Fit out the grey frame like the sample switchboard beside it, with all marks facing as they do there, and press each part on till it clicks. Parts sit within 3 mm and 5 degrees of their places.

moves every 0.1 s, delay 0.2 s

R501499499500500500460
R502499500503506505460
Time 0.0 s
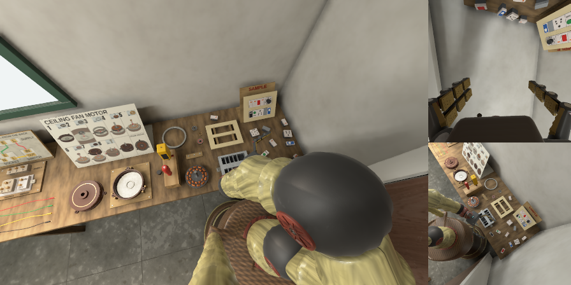C565 R570654317581508558442505581132e531549254

R505501502507516512460
R507502507510522516500
R508504512512524517460
R511505514513524517460
R512506515513524517460
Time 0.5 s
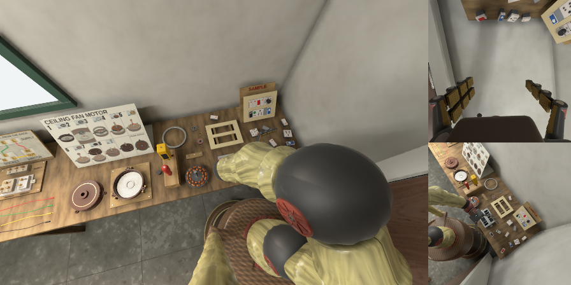C565 R572656320591517538464486592118e532549256

R513506516514524516460
R514507518515524515466
R514507521515524514500
R514508522516524513500
R515509522517525512500
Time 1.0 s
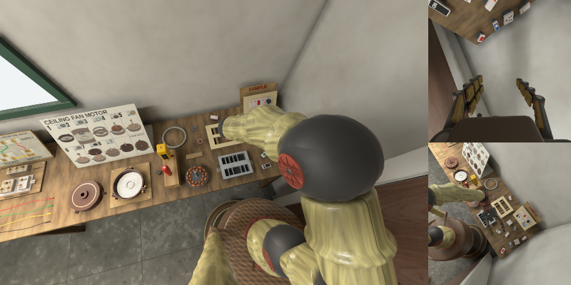C565 R578660328593538504512460591084e536550267

R515510523517525512500
R515511523517525512500
R515510524517526511500
R516511524518526509500
R516512525518526509500
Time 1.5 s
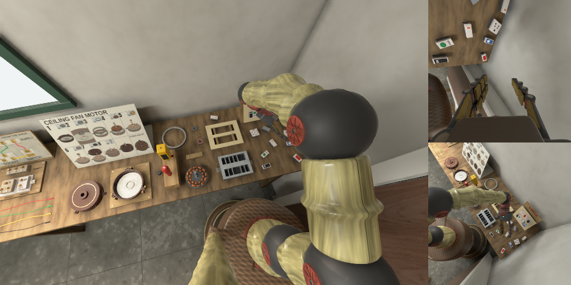C565 R586666343573563475565444551061e543554279

R515513525518527509500
R515514525518527508500
R515515525518527507500
R515515525518528507500
R515516525518528507500
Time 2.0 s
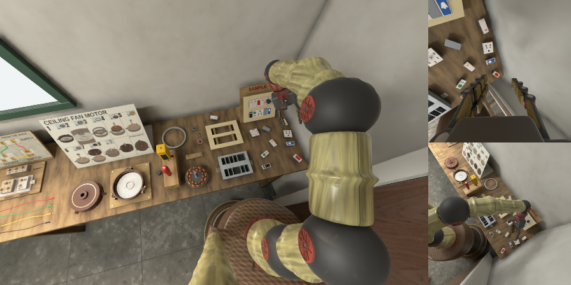C565 R593673356549581468585448498061e553559291

R515518524518528507500
R514519524518528507500
R513520523517529506500
R512522522517529506500
R512523521517528506500
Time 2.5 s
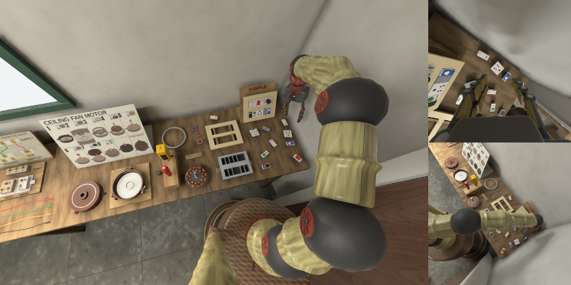C565 R601684371522595478572469438061e565566297

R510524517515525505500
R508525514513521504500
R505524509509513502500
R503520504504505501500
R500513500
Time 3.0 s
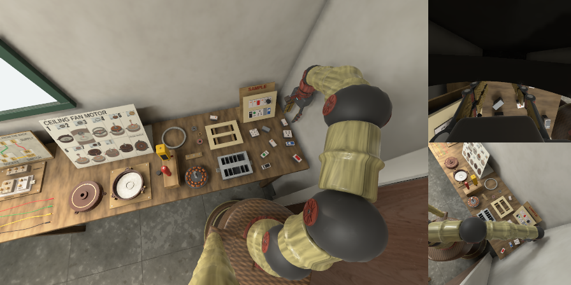C565 R608698383505600500531498405061e573572299

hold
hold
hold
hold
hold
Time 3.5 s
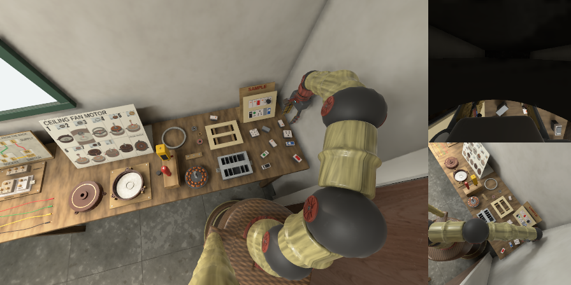C565 R608703384505600501529500404061e575575300

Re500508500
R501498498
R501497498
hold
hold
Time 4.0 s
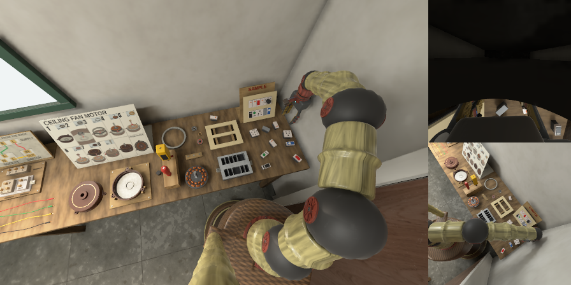C565 R608703383505600501529500404061e574576300

R500498498500501500500
R497494498501509500500
R494490497501519501477
R492491497501527501500
R491496497501532501500
R490499496501534502500
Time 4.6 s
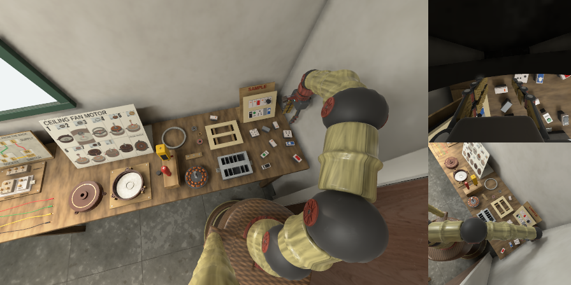C565 R606701383504600501510501400061e574574299

R489499496501534502500
R489498496501535502500
R490498497501535501500
R490498497501534501500
R490499496500534502500
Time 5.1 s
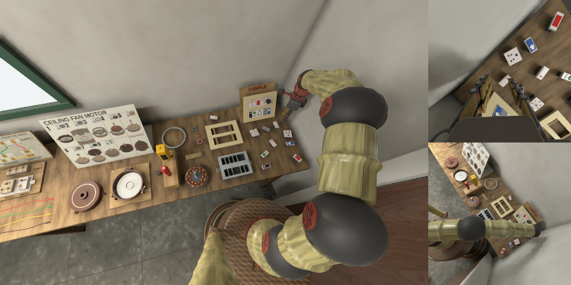C565 R600701382502600501447502415040e571573298

R491500496500534502500
R492502497500533501500
R494505498500526501500
R497506498500518501500
R499504498500509500500
